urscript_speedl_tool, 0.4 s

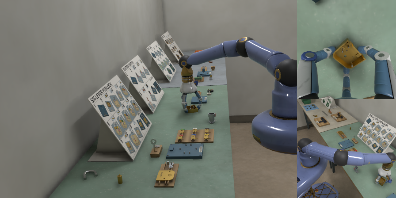R 164 599 1901, 2 100 0, 43 -1 -90, 65, tips 0 -40 146, 35 20 146, -35 20 146. Base. Camera 617, -3 27 96, 99 10 0

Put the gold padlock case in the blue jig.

speedl(in_tool([0.000, -0.001, -0.020, 0.00, 0.00, 0.00]), a=5)
rq_move(167)
set_thumb([0.000, 0.000, 0.000])
set_index([0.000, 0.000, 0.000])
set_middle([0.000, 0.000, 0.000])
set_base([0.000, 0.000, 0.000])
